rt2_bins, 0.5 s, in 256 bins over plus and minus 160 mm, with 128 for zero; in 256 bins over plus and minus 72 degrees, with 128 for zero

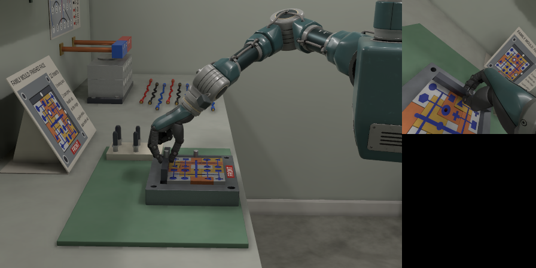R 554 -122 936, 3 2 -100, 96 26 4, 10, tips 15 34 124, 24 59 125, 7 59 125, -10 43 56, -22 42 51. Base. Camera 162 1100 1382, 23 -93 -29, -97 -24 2

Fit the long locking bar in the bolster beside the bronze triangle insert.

0 127 132 124 126 128 128 255 128 128 128 128 128 128 128 128 128 128 128 128 128 128 128 128 128 128
